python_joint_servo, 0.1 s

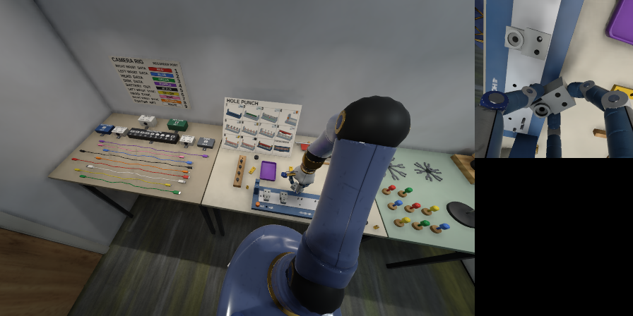R joints 3 31 -5 122 6 28 2, 441 -45 82, 0 0 -100, 97 -24 -1, 34, tips 0 -22 147, 23 14 146, -22 13 146. Torso joints 573. Base. Camera 14 165 790, 61 11 -79, 18 -98 0
arm.servo_j([0.049, 0.536, -0.085, 2.127, 0.101, 0.487, 0.031])
arm.gripper.move(0.034)
arm.move_thumb(0.000, -0.022, 0.147)
arm.move_index(0.023, 0.014, 0.146)
arm.move_middle(-0.022, 0.013, 0.146)
torso.move(0.573)
base.move(0.000, 0.000, 0.000)

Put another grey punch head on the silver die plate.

arm.servo_j([-0.002, 0.506, -0.184, 2.198, 0.211, 0.461, 0.297])
arm.gripper.move(0.019)
arm.move_thumb(0.000, -0.013, 0.143)
arm.move_index(0.012, 0.007, 0.142)
arm.move_middle(-0.011, 0.006, 0.141)
